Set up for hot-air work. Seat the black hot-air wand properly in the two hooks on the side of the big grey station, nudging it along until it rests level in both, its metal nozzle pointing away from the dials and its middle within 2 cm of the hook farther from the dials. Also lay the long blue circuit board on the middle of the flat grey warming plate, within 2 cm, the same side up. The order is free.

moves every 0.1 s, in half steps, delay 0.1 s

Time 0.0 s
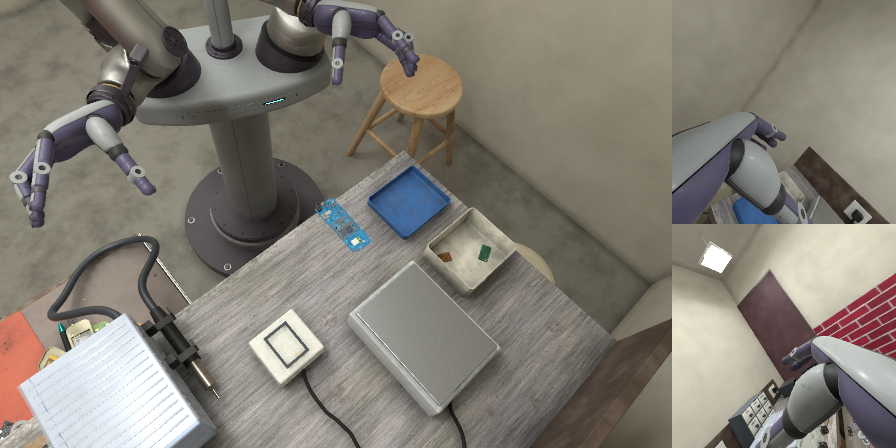C562 R432627326546514412420464453106t516488636i528615637m505616638r482616634 L523634393525524406403512477105t517512636i528385637m505384638r482384634

hold
Rm500498500
Rm500480500r501490502
Rm500458495r504459498
Rm500436476r506431479
Rm500441461r505432459
Rm500464467r503459464
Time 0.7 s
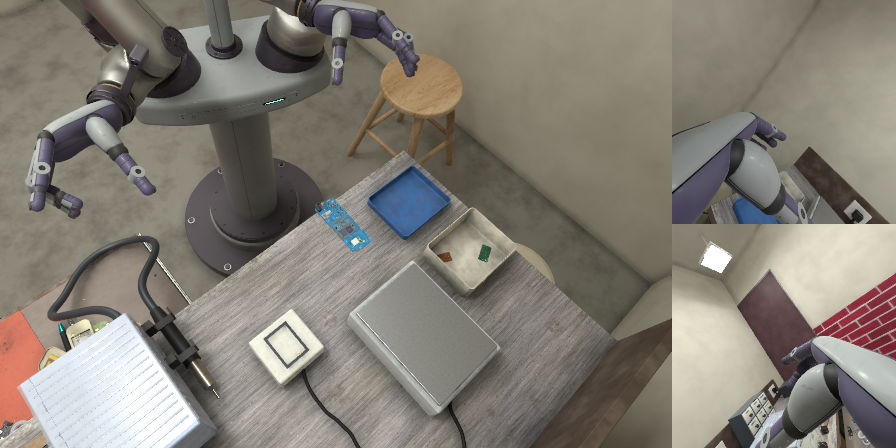C562 R432627326546514412420464453083t516488636i528615637m506560625r487560625 L523634393525524406403512477105t517512636i528385637m505384638r482384634

Rr501483474
Rm500497494r500495488
Ri500499500r500497492
R501504499503500500500t500506501i499494501
R501512496507502501500t500511501i499488501
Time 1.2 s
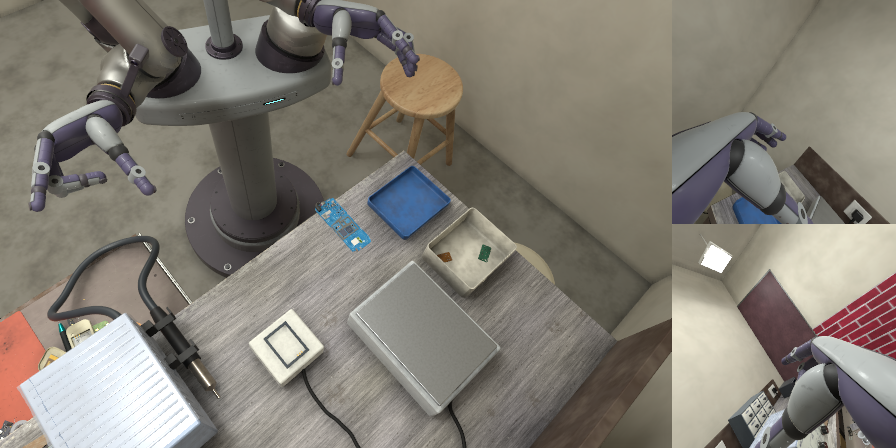C562 R432627326546514412420464452071t517488636i528614638m505537599r489531589 L523634393525524406403512477105t517512636i528385637m505384638r482384634

R501522493513504504500t500513501i499486501
R503534491519506507500t500512500i499489500
R504546487526508508500t500511500i499490500
R505552483530508509500t500512500i499490500
R505556483533508509500t500512500i499490500
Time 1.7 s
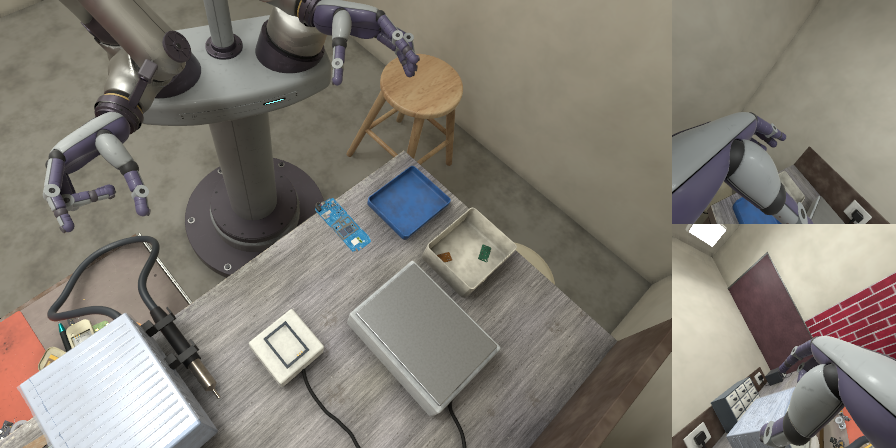C562 R432637323540531414419468451043t517507637i527596639m506537598r489531588 L523634393525524406403512477105t517512636i528385637m506384638r482384634

R505558483533508509500t500511500i499490500
R507560481533508509500t500510500i499489500
R505562483534508511500t500509500i500495500
R505570483534510511500t500501500i500494500
R505578483533510509500t500502500
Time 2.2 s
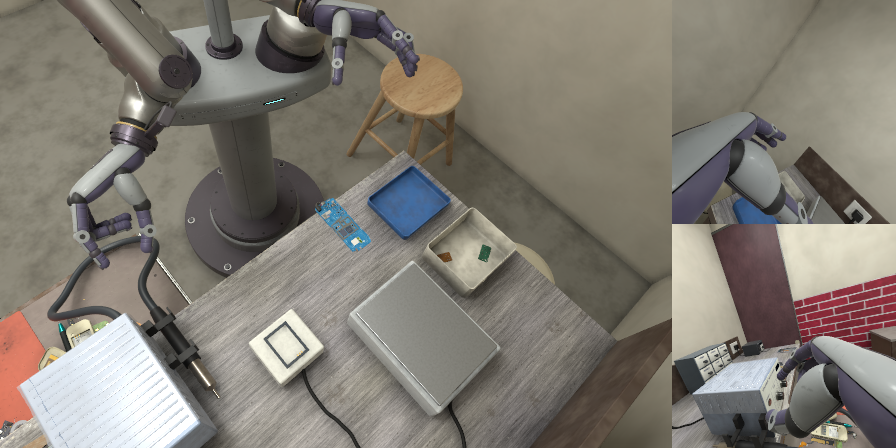C562 R433655318529560425417476449020t517522637i525582639m506537598r489531588 L523634393525524406403512477105t517512636i528385637m506384638r482384634

R504582482528508508500i500495499
R503576486524506507500t500510498i499489497m500498496r500499497
R503562491518504504500t500502499i500498499m500499500r500499500
R501540496511502503500t499500500i500503501m500500501r500500501
R500522497506502503500t500497501
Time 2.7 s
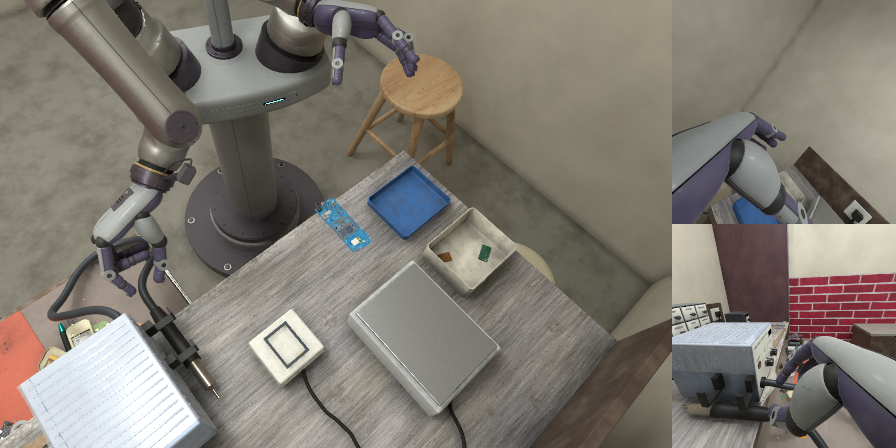C562 R434675315520577439415482450011t517527636i524573637m506535597r489530587 L523634393525524406403512477105t517512636i528385637m506384638r482384634

Rt500498501
R500500500i500501500
R500500500
hold
R500508497
R500518494
R501530490
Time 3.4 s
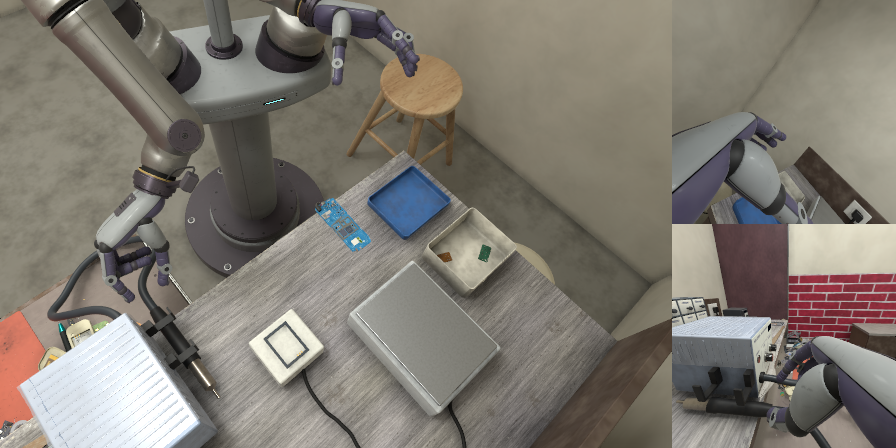C562 R434678315519578440415482450017t516524637i525578638m505536598r489531588 L523634393525524406403512477105t517512636i528385637m506384638r482384634

R503542486
R501546484
R500538489
R501530493500498500500
R503526494
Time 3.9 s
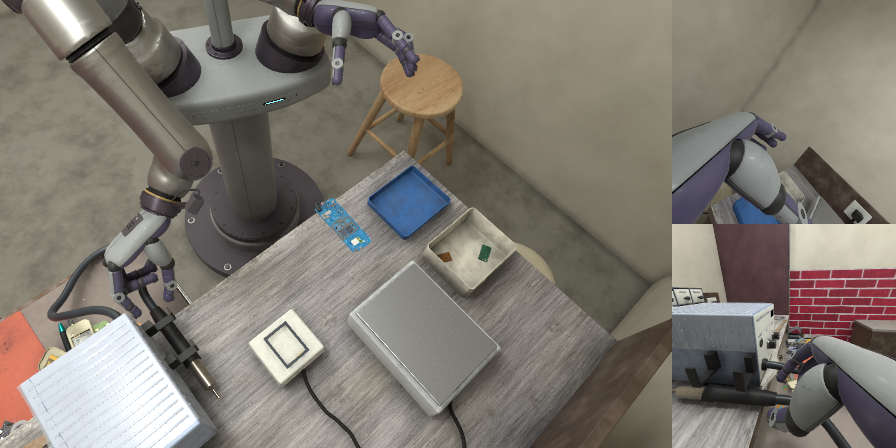C562 R434689311519578440415482450017t516524637i525578638m505536598r489531588 L523634393525524406403512477105t517512636i528385637m506384638r482384634

R501516496
hold
hold
R500500500t500505500i500496500
Rt500506500i499495500
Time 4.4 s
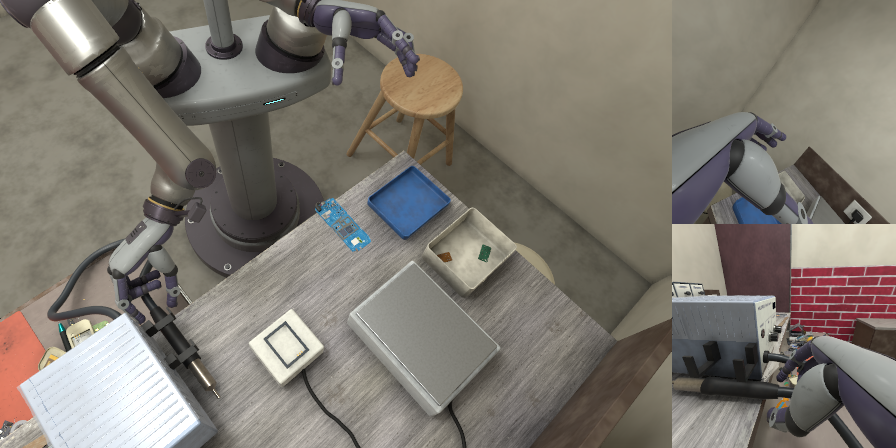C562 R435691310519578440415482450017t516524637i525578638m505536598r489531588 L523634393525524406403512477105t517512636i528385637m505384638r482384634

Rt500506500i499495500
Rt500505500i499495500
Rt500505500i499494500
Rt500505500i500494500
Rt500502500i500499500
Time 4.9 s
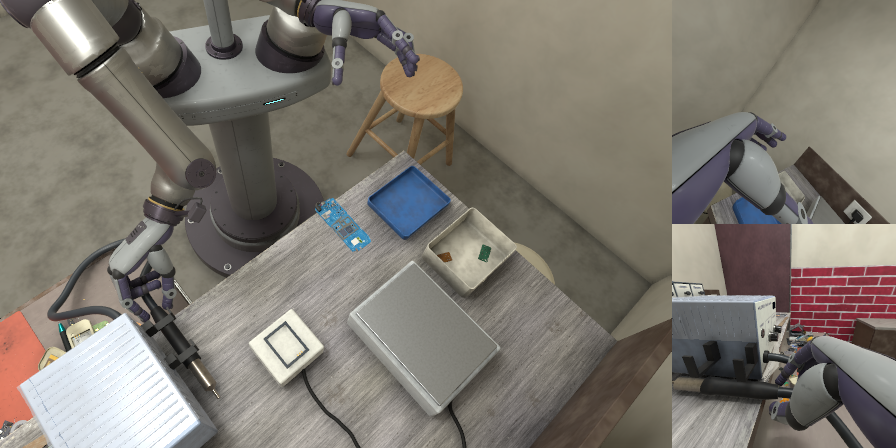C562 R435692310519578440415482450005t517532637i524570639m505536598r489531588 L523634393525524406403512477105t517512636i528385637m505384638r482384634

Rt501513496i499487495m500499498r500499497
Rt503525491i498475489m500498495r500498495
Rt504533486i497467484m500498495
Rm500498495r500499495
Rm500498495r500499495
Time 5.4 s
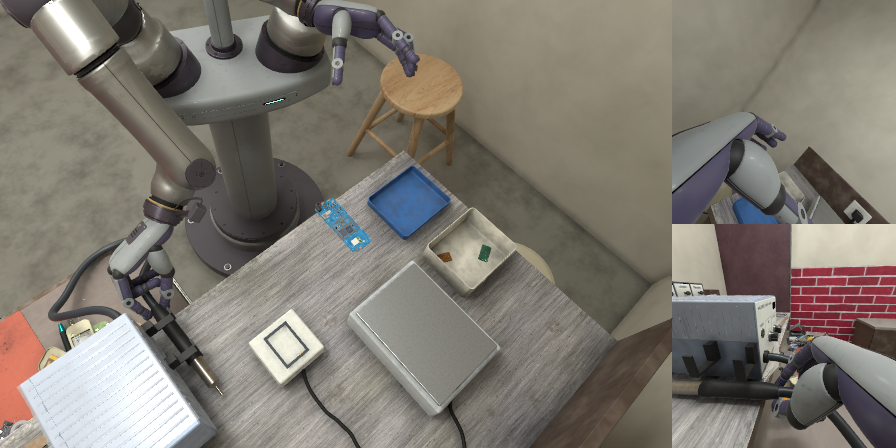C562 R435692310519578440415483450000t514536636i524566637m506535595r489529584 L523634393525524406403512477105t517512636i528385637m506384638r482384634

Rt505527489i498473487m500498495r500499495
Rt504520493i498480492m500498495r500499495
Rt504514496i499487495m500498495r500499495
R501498501m500498495r500499495
R504490504i499486495m500498495r500500495
R510484510m500499495r500500496
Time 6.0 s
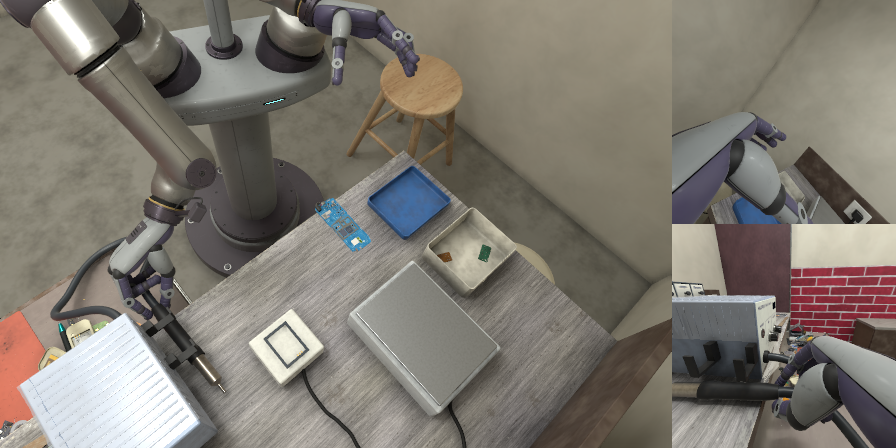C562 R435691311519578440415482450000t514535636i524566637m506533590r489527575 L523634393525524406403512477105t517512636i528385637m505384638r482384634

R522486518m500499495r500500496
R533490526m500499495
R537486530500502500500m500499495
R534474528500504500500t504519494i499483493m500499495
R523450511500506500500t504522493i498480492m500499495
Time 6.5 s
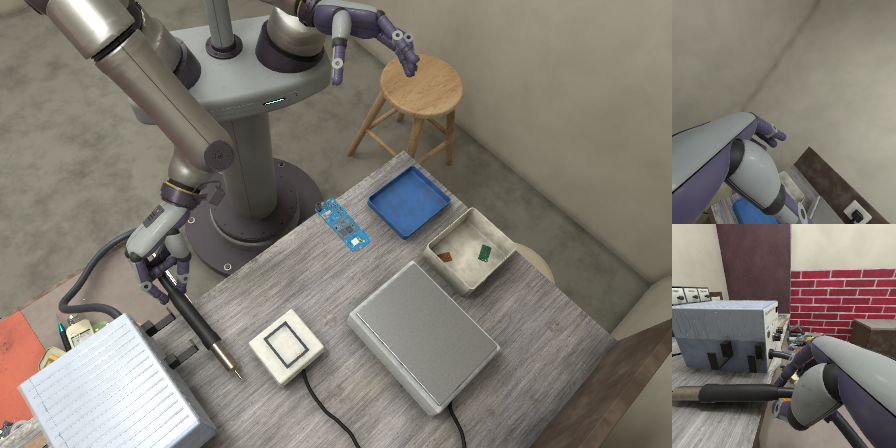C562 R443686317518578440415482451000t514535636i524565637m505532583r489527571 L523634393525524406403512477105t517512636i528385637m506384638r482384634

R513430496501510499500t505525491i498477490m500500496
R507424490501512499500t507528490i498474488
R505434491500510500500t508531488i498471486
R503450494500506500500t508532487i498470485
R503468497500504500500m500500499
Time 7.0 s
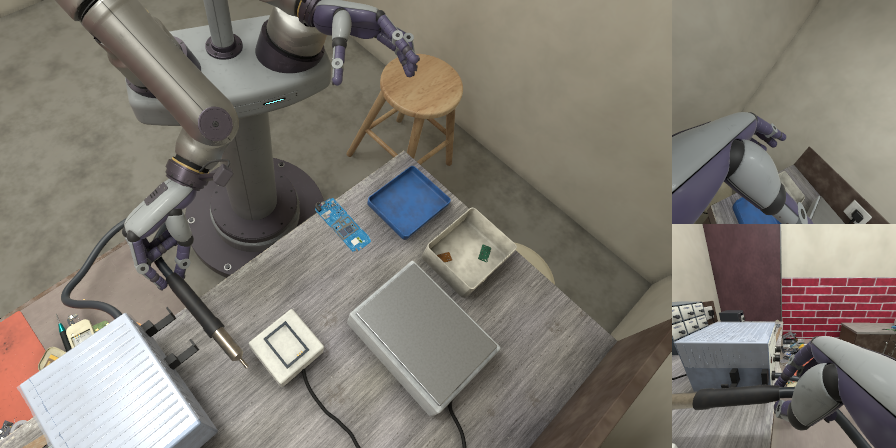C562 R445670316513578439411483458000t511536636i524564637m505532580r489527570 L523634393525524406403512477105t517512636i528385637m505384638r482384634

R501484499t509532486
hold
hold
R499500499t510532487i497470484
R494502492497504497500
R486504483496510496500
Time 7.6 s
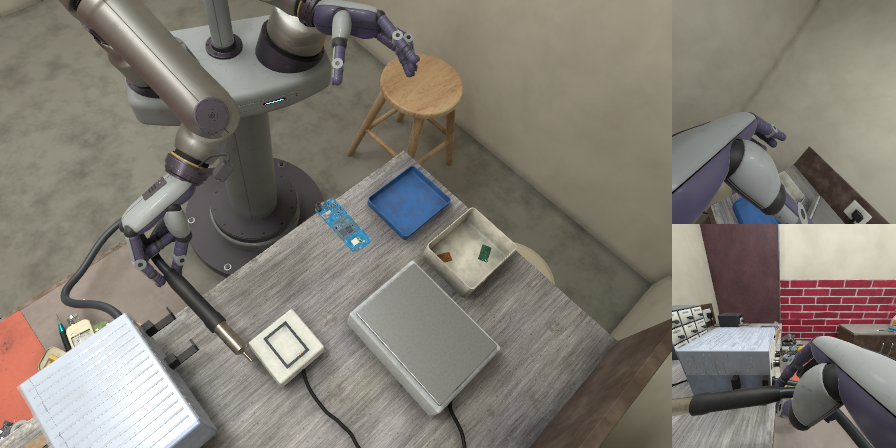C562 R445667316513578439410483459000t509537635i524563637m506532579r489528570 L523634393525524406403512477105t517512636i528385637m506384638r482384634

R475510471496514496500
R468514464494514494500i498479488
R472518468494510497500
R484524482
R493528490
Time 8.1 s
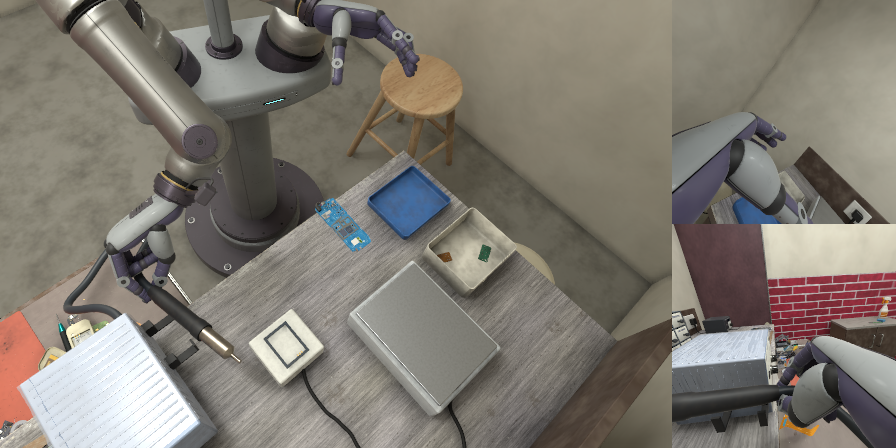C562 R438670308509575434406484470000t512545633i523555634m505533579r489527570 L523634393525524406403512477105t517512636i528385637m505384638r482384634

R497528497
R501528501
R501528499
R504520496
R508514491
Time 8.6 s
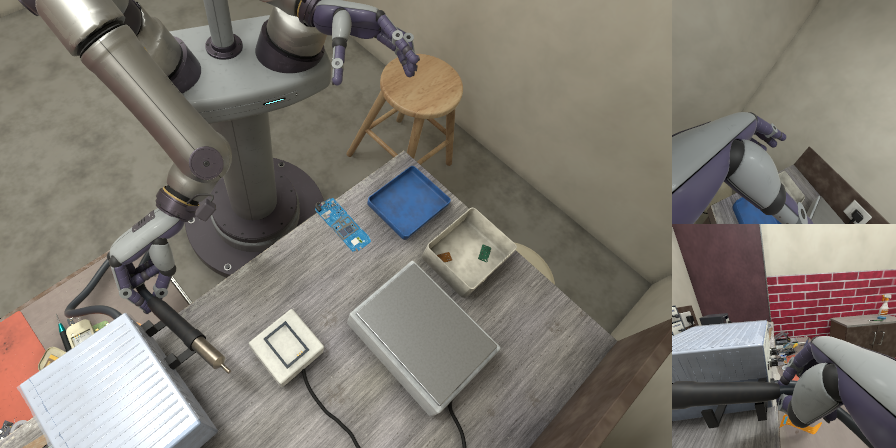C562 R437677307508574434406484470000t513545633i523555634m505533579r489527570 L523634393525524406403512477105t517512636i528385637m505384638r482384634

hold
R507506498
Ri498478488
hold
hold
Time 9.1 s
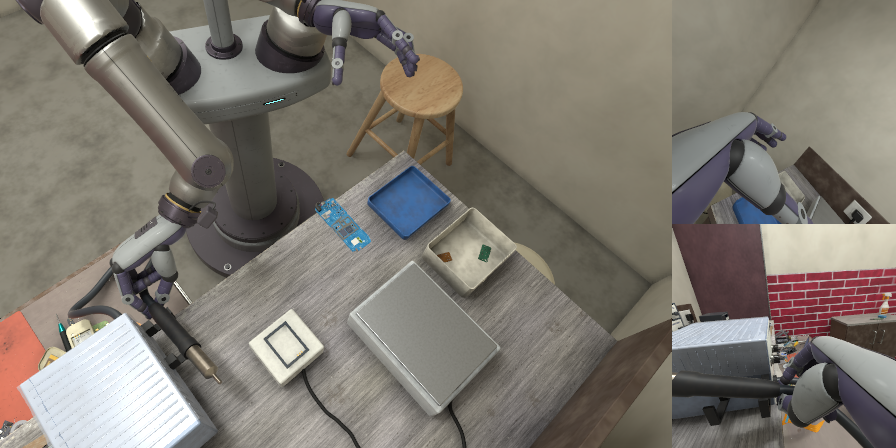C562 R438679305508575434406484470000t513545633i523555634m506533579r489527570 L523634393525524406403512477105t517512636i528385637m506384638r482384634

Rt507525489i498478487
hold
R506500503501500501500
R506500503504502501500
R504500501507502504500
R503500500509504508500
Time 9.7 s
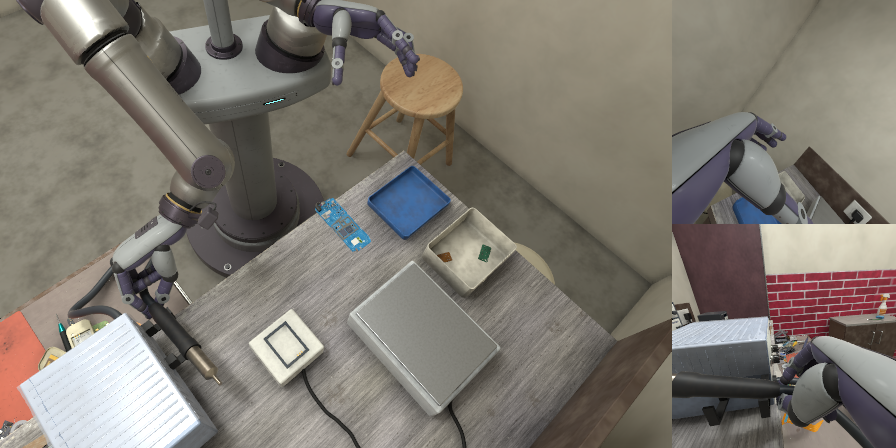C562 R438679306507576435406484471000t513545633i523555635m506533579r489527570 L523634393525524406403512477105t517512636i528385637m506384638r482384634

R503500500509506508500
R503498500509506508500
R503498500509504508500
R503498500509504505500
R501498501507504504500
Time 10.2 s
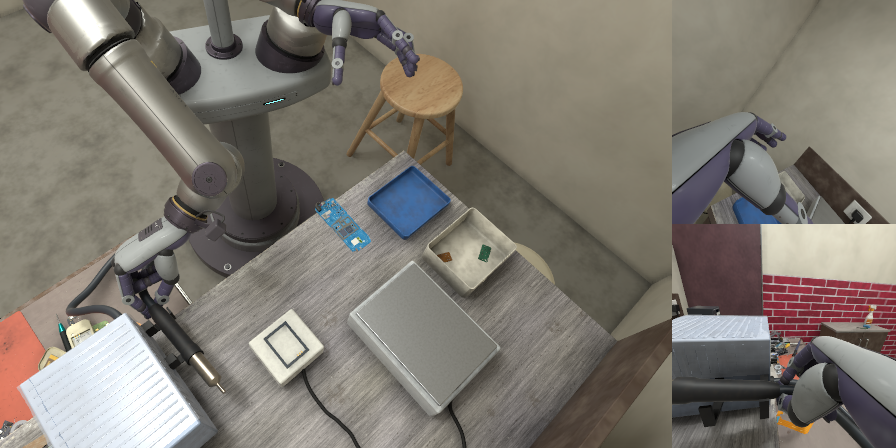C562 R438679305498581441405479475000t513545633i523555635m506533579r489527570 L523634393525524406403512477105t517512636i528385637m505384638r482384634

hold
hold
hold
R503500500501502501500
R503500500503506503500
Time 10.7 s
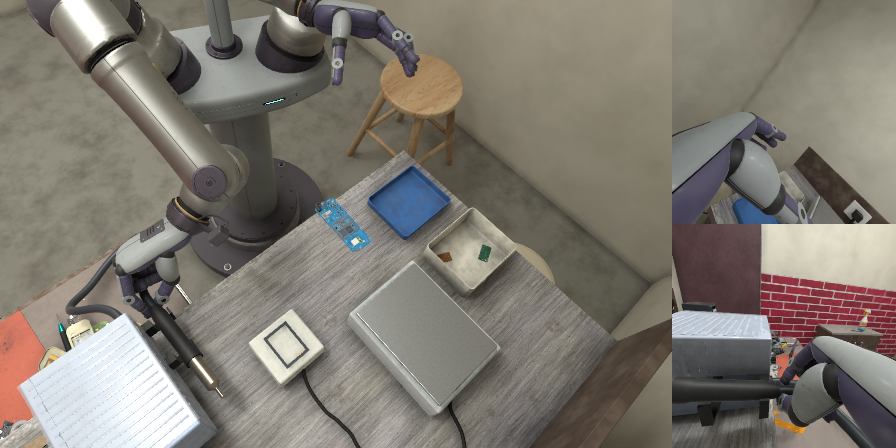C562 R437679306495583444405478476000t513545633i523555635m505533579r489527570 L523634393525524406403512477105t517512636i528385637m505384638r482384634

R503502500504508504500
R503502500507506504500
R501504499509504505500
R501506499510502507500
R501508499509500508500
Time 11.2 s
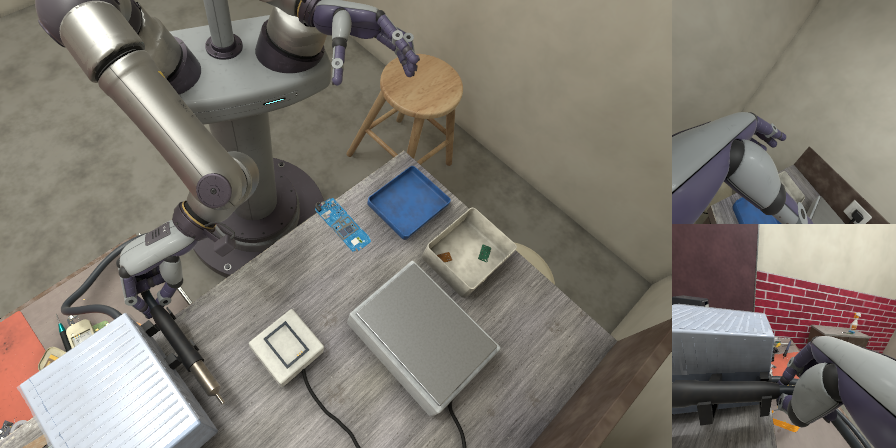C562 R438680306489585449405476480000t513545633i523555634m506533579r489527570 L523634393525524406403512477105t517512636i528385637m505384638r482384634

R501506499506500506500
R501502499503500503500
hold
hold
hold
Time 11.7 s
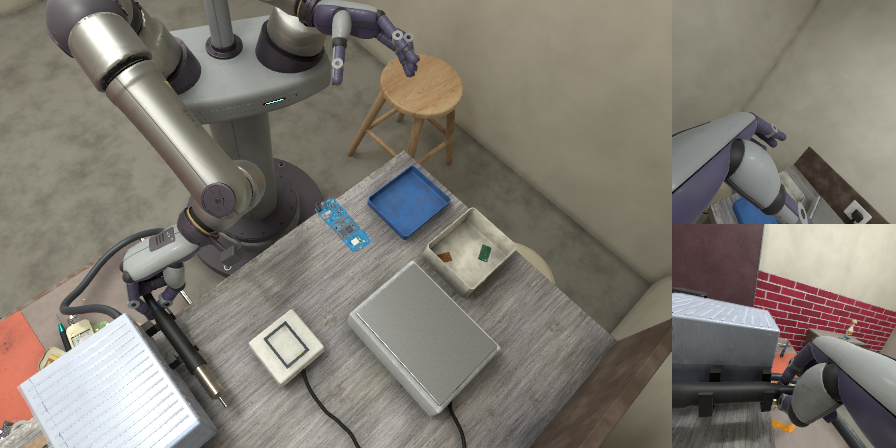C562 R438681306485587454406473479000t513545633i523555635m505533579r489527570 L523634393525524406403512477105t517512636i528385637m506384638r482384634

hold
hold
hold
hold
R500500500t507523490i498479488m500499500r500501501
Rt506512496i499490495m500501503r500501506
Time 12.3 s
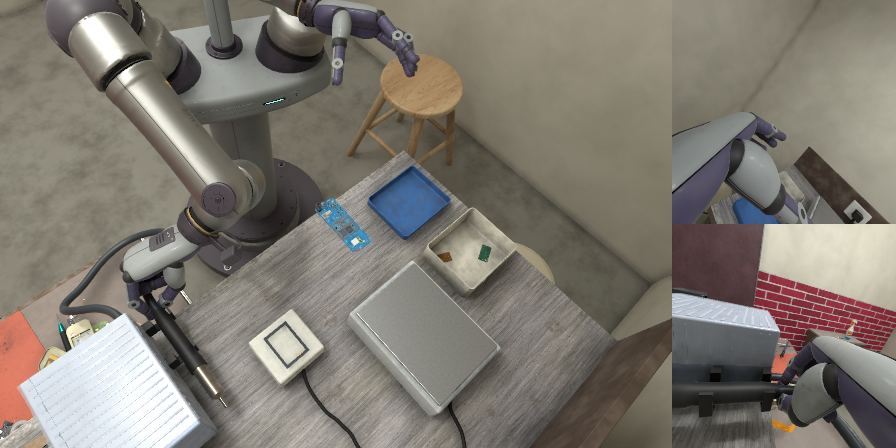C562 R438681306485587453406473479000t513545633i523555635m505533579r489527570 L523634393525524406403512477105t517512636i528385637m506384638r482384634

Rt504495501i500507501m500500509r500501512
Rt504485503i502517503m500502512r500501514
Rt505483504i502518504r500502512
Rt502486503r500502507
Rt501494501i501503501m500502508
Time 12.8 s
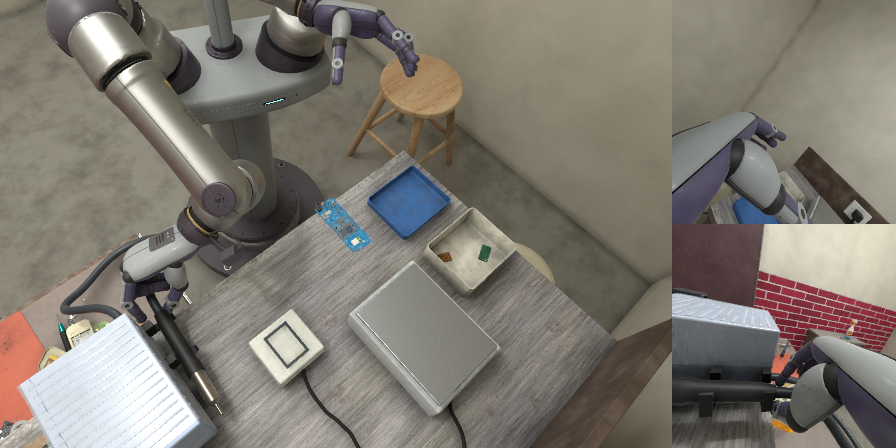C562 R438681306485587453406473479006t517531637i524572638m506535591r489529586 L523634393525524406403512477105t517512636i528385637m505384638r482384634

Rt500499500m500502507
hold
hold
Rt500497500i500502500m500500501
R501498504
R503498506t501497500
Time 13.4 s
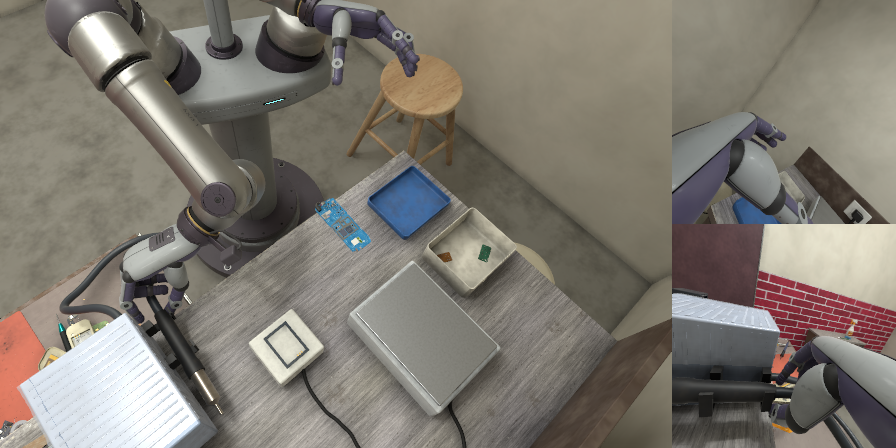C562 R438681306485587453406473479010t516528637i524574638m505537598r489530588 L523634393525524406403512477105t517512636i528385637m505384638r482384634

R501498504
Rt500501500
hold
hold
R497488503t500499500i500501500
R495476509t500498500i500502500
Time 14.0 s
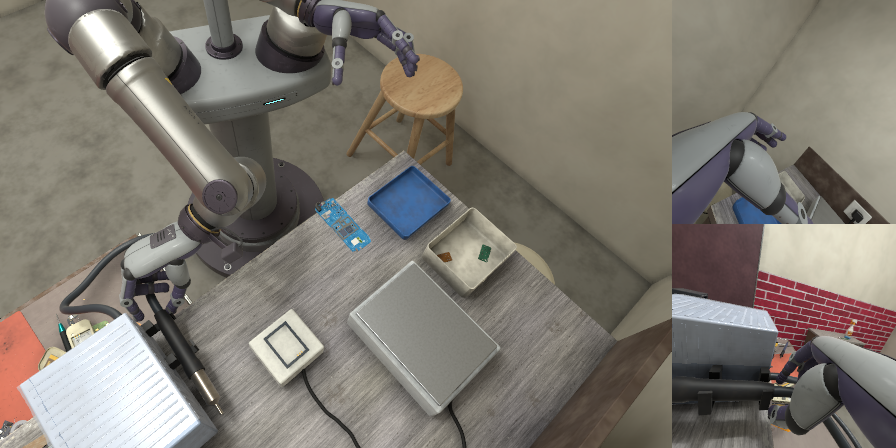C562 R438681307485587453406473479012t517527637i525575638m506536599r489530588 L523634393525524406403512477105t517512636i528385637m505384638r482384634

R495462514
R495452517
R489444523t500497500i500503500
R482442527499500499500t500499500i500502500
R470436537494500494500t500493500i501507500
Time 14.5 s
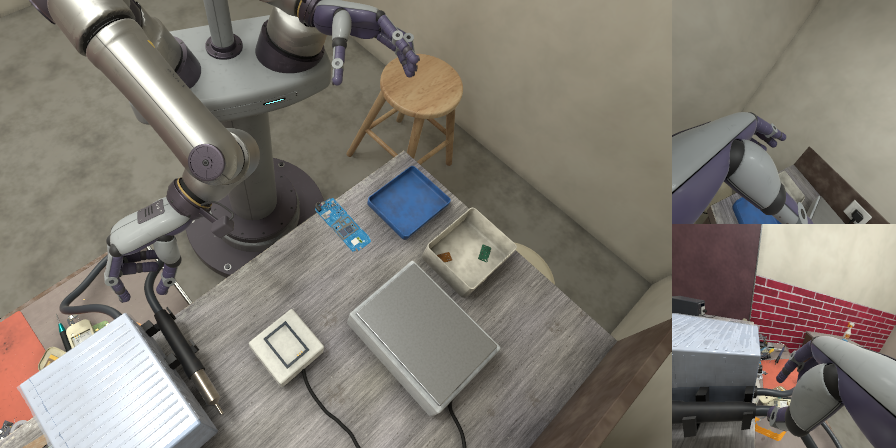C562 R436668312486587453406473479017t516524637i525578639m506536599r489530588 L523634393525524406403512477105t517512636i528385637m505384638r482384634

R460432545491500492500t500499500i500501500
R458434543491500492500t500494500i500505500
R463442539493500493500t500499500i500501500
R472460529496502496500t500493500i500506500
R483474517497502497500t500490500i501509500
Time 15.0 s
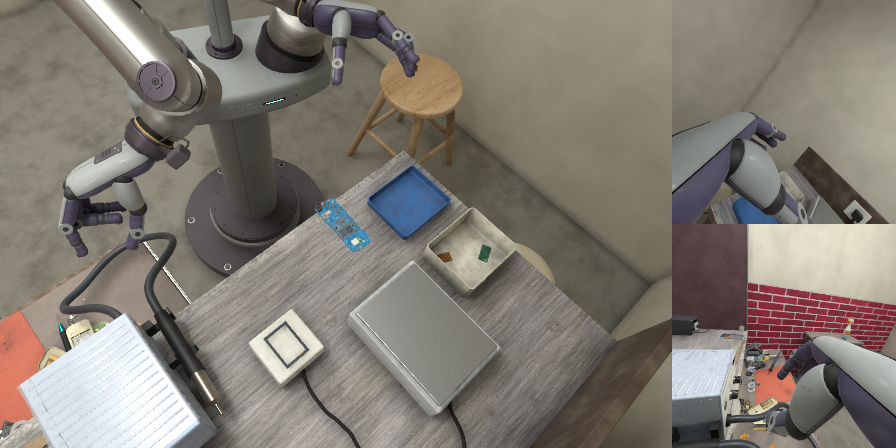C562 R426651322492584446405478480024t516519637i525583639m505536599r489530588 L523634393525523406403512477105t517512636i528385637m505384638r482384634

R492488509
hold
hold
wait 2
Lm500506501r500502500
Lm500532498r502517502
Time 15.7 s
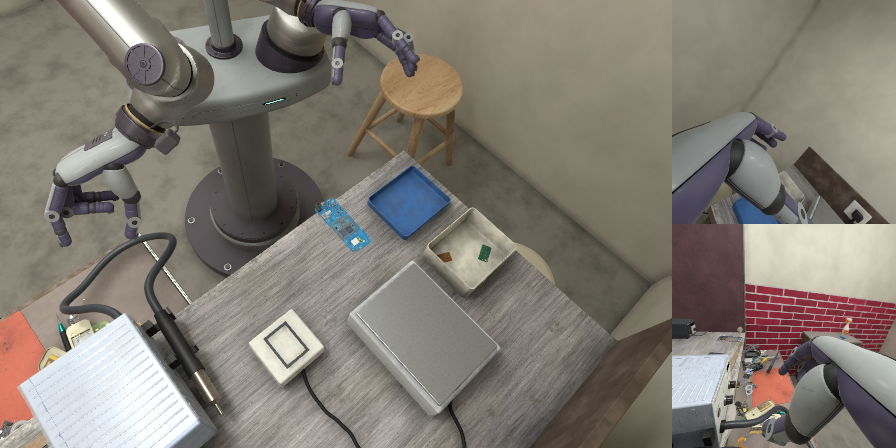C562 R424649324492584446404479481038t516510637i526592639m506536599r489530588 L523634393525524406403512477105t517512636i528385637m506384638r482384634

Lm500560483r505553493
Li500501500m500565468r506573470
Lm500546464r505561461
Lr502533463
hold
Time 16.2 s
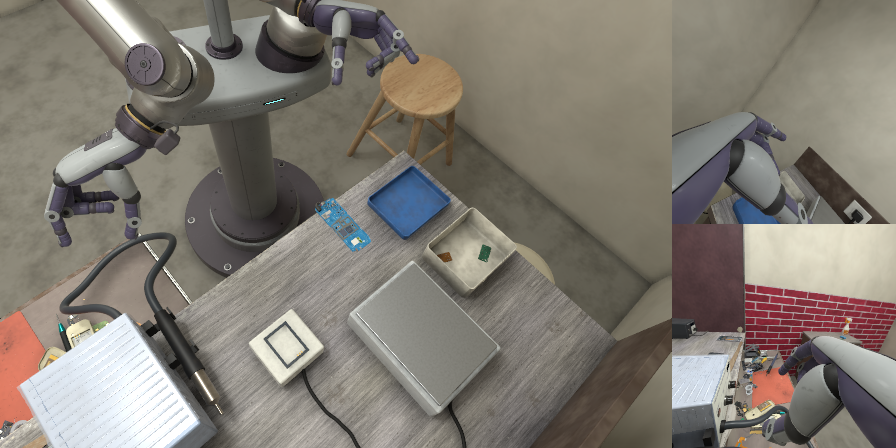C562 R424649324492584446404479481038t516510637i526592639m506536599r489530588 L523634393525524406403512477074t517512636i528386637m505456610r488457610

Lm500502496r500504489
Lt500498501i499506501
L498506493503498503500t500492501i499511501
L496512487506496506500t500488501i499514501
L492520476513492510500t500488501i499512500
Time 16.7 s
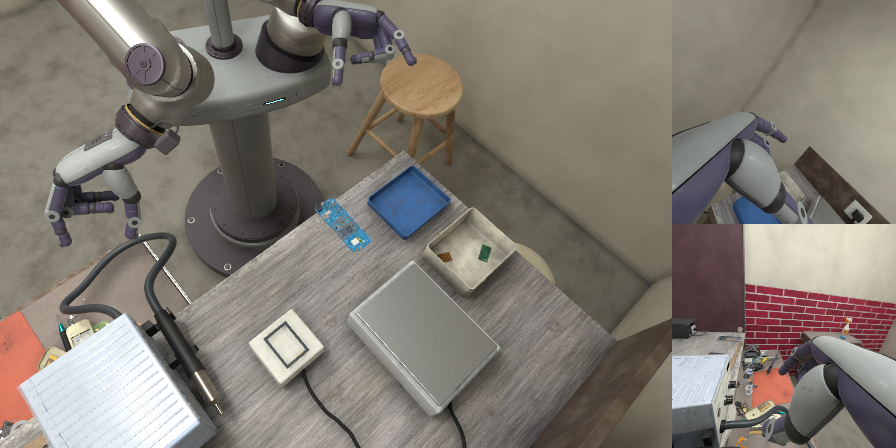C562 R425649324492584446404479481038t516510637i526592639m506536599r489530588 L523635392526524406403511476066t517510636i528392638m505463599r489469588

L491528469517488514500i499511495
L488534461520486517500i499510488
L486538456523484519500t500497498i500510482
L488540455524484521500t500494498i500505490
L489542454524484521500t500491492i500504490
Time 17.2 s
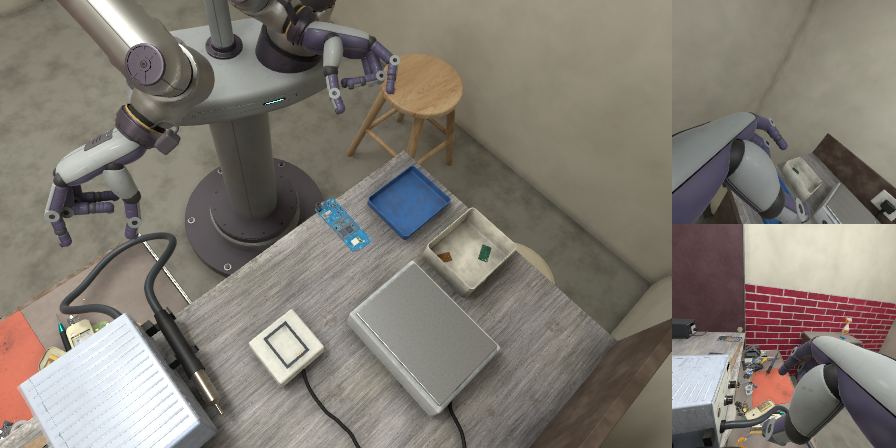C562 R424649324492584446404479481038t516510637i526592639m506536599r489530588 L520643384532543415406503466043t517497637i526411627m505463599r489469588

L488540455523484519500t500489483i500502495
L488540455524484518500t501489488i500502499
L489542454524486521500t500490500i499509496m500502496r500501497
L489546454524486521500t500502501i500500499m500501500r500501500
L489548454523484519500t499501495i500499500m500500501r500500501
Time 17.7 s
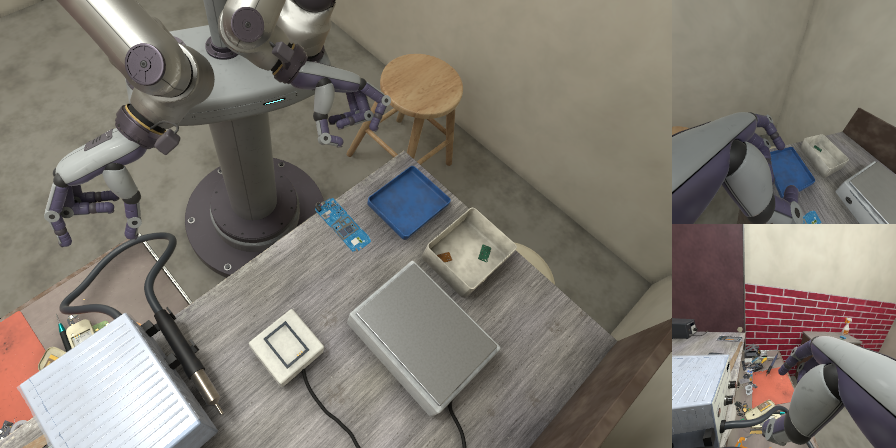C562 R424649324492584446404479481038t516510637i526592639m506536599r489530588 L516656371533567434413495452024t518481625i526417619m506464598r489469587

L489554454523484519500t500496495i500502500m500500499r500500499
L489562456524484521500t499502496i500498500m500499501r500500501
L489568456523484519500t500501500i500500499m500499500
L491570461522486518500t500497499i500504498m500501497r500501497
L494564469517490517500t500501500i500500499m500500501r500499500
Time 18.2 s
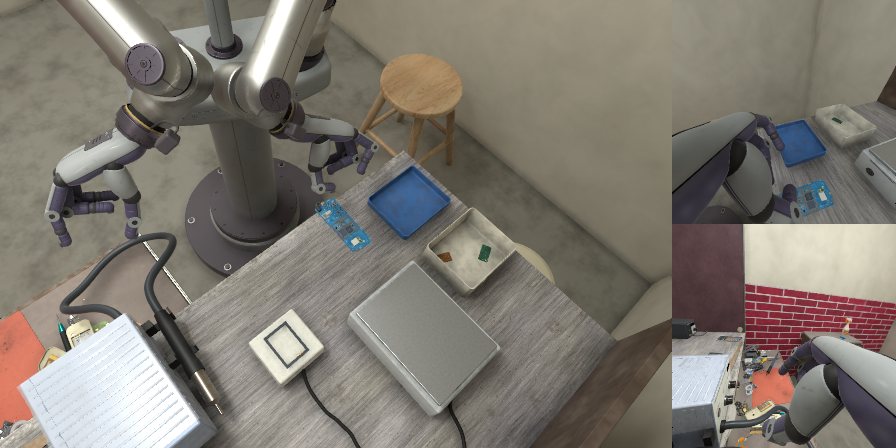C562 R425649324492584446404479481038t516510637i526592639m505536599r489530588 L513673360528586457423493437025t517482621i526417618m506464598r489470588

L497548477512492511500t500498499i500502499m500501498r500500498
L497530486507494507500t500502496i501495501m500499502r500499502
L498514493
Lm500499502r500500502
L500500500i500499501
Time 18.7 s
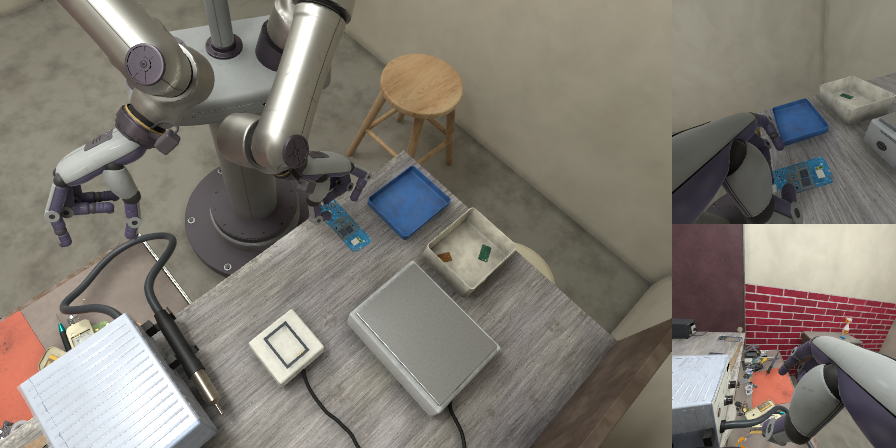C562 R425649324492584446404479481038t516510637i526592639m506536599r489530588 L512684355522592468428493431024t517481618i526417617m506464598r489469587

Lt500501500
L500502500
L500510497
L501522493
L501530490500502500500
L500534492
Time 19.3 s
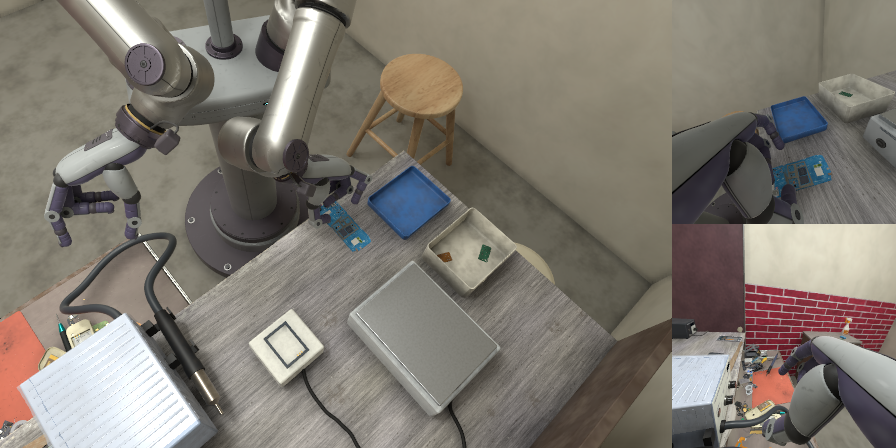C562 R424649324492584446404479481038t516510637i526592639m505536599r489530588 L512688354522592468428493431026t517482617i526416618m506463598r489469588

L498532493
L499526496
L500522500
L500520503
L500512500
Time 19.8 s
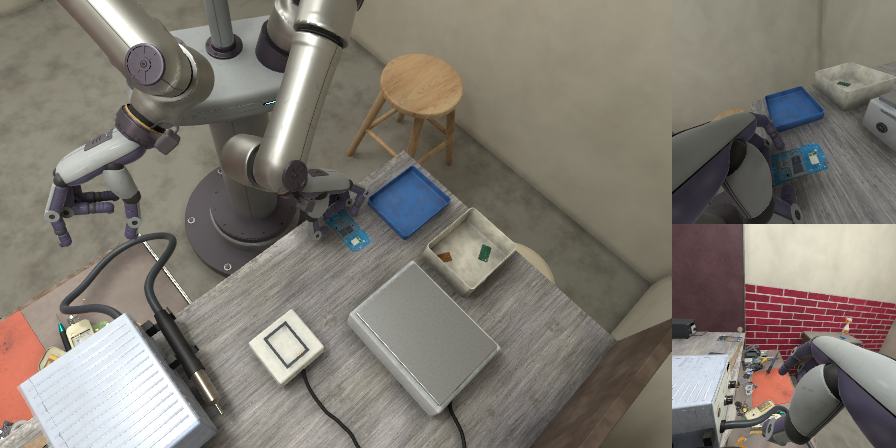C562 R424649324492584446404479481038t516510637i526592639m505536599r489530588 L512695352522592467428493431026t517482617i526416618m505463598r489469588

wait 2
L500508500
L500512500
hold
Li500499501
L500512500
hold
Lt500496499i500503498
Lt500494498i500505497
hold
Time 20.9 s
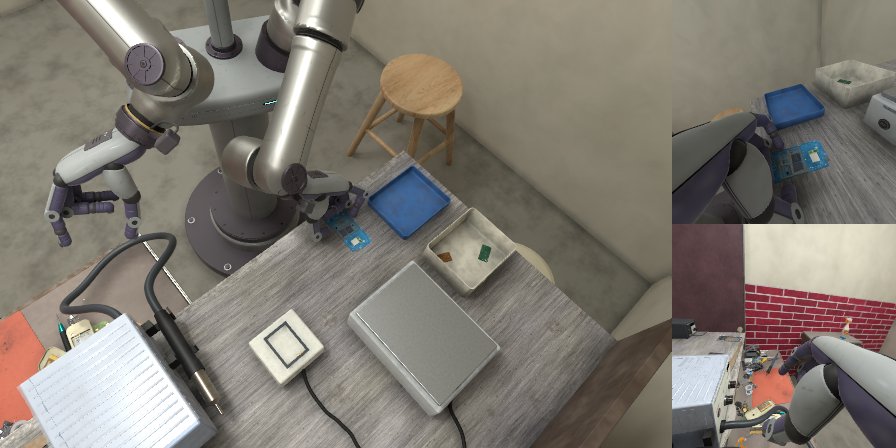C562 R424649324492584446404479481038t516510637i526592639m505536599r489530588 L511696352522592467427493432024t518481617i526417616m506463598r489469588

Lt499495498i500503499
Lt499496498i500505500
Lt499496498i500505500
Li500502500
Lt499497499i500503498m500501499r500500499
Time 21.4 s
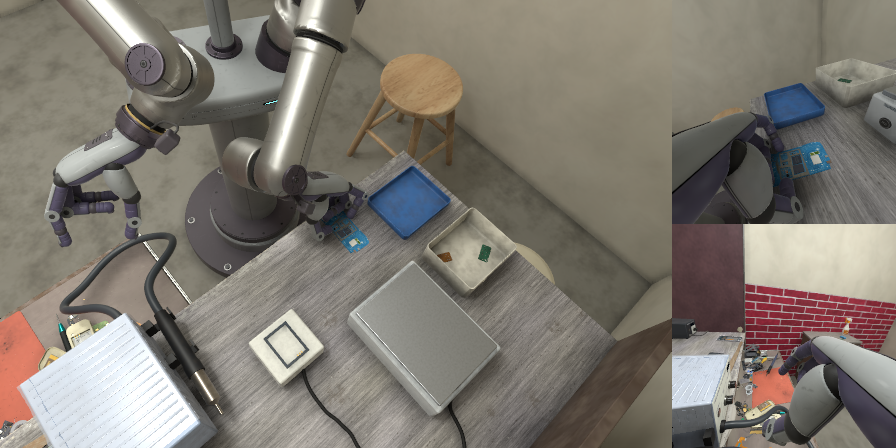C562 R424649324492584446404479481038t516510637i526592639m505536599r489530588 L512697352522592467428493431016t518476615i526422614m506463598r489469588

Lt499494498i499506497m500502495r500501495
Lt499491498i499509496
Lm500502495r500501495
L500498500m500502495r500501495
L500490500t500491498m500502495r500501495
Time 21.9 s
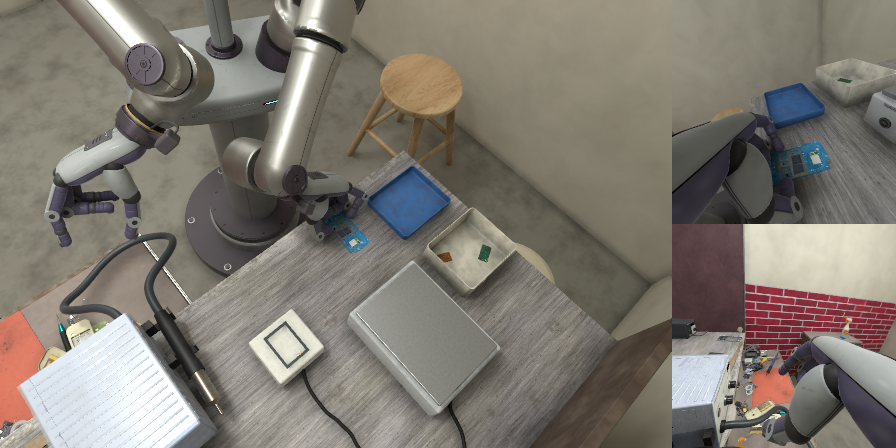C562 R425649324492584446404479481038t516510637i526592639m506536599r489530588 L511697352522592467428493431015t518475615i526421614m506466593r489470583

L500478500500502500500m500502495r500501495
L500468500500504500500t502494498i500506498m500501495r500501495
L500456500500510500500t501496499i499504499m500501495r500501495
L501444501500516500500m500501495r500501495
L501436501500520500500m500501496r500500496
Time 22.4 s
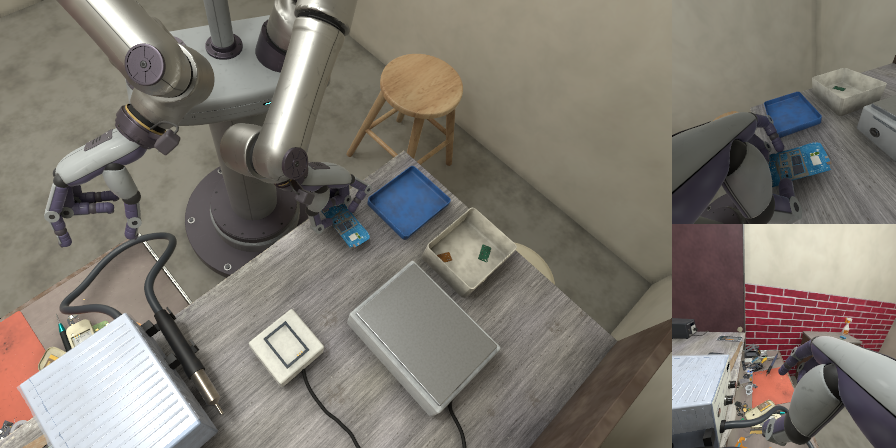C562 R424649324492584446404479481038t516510637i526592639m506536599r489530588 L511688352520592466424492436014t517475615i526422614m506468585r489472575

L503438500501522499500m500500497r500500497
L503452500501516499500m500499497
L500470500500510500500
L500486500
hold
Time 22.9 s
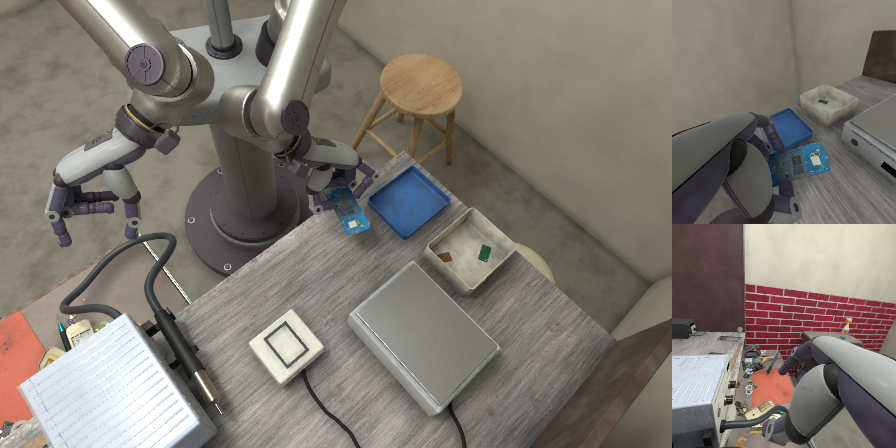C562 R424649324492584446404479481038t516510637i526592639m505536599r489530588 L512675352515592464415493448014t517475615i526422615m506468580r489472571

L500500500
hold
L500500497500502500500
L507496490500506500500
L514490480500510500500
L525484463500516500500
L533480446501522501500
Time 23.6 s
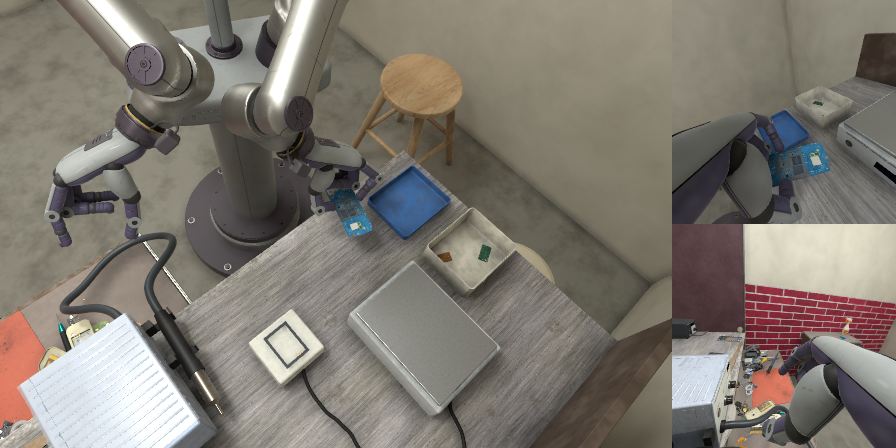C562 R425649324492584446404479481038t516510637i526592639m505536599r489530588 L513674350513592463413493451014t517475615i526422615m505468580r489472571

L544482431501526501500
L552488420500528500500t502495498
L553496415497528500500t502494498i500506497
L552502414497526500500t501493498m500500499r500500499
L555506411499526501500i499508496
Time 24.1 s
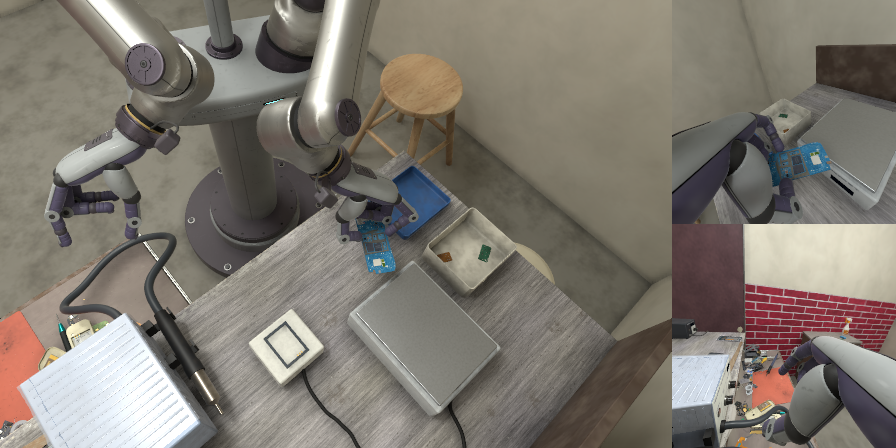C562 R424649324492584446404479481038t516510637i526592639m505536599r489530588 L525670331504592462404493474014t518475615i526421615m506468580r489472571

L553510413500526500500t500492498
L555510414499524499500t501491498i499509496
L552510417497522500500
L544516428497520500500t502491497
L534522441497516500500
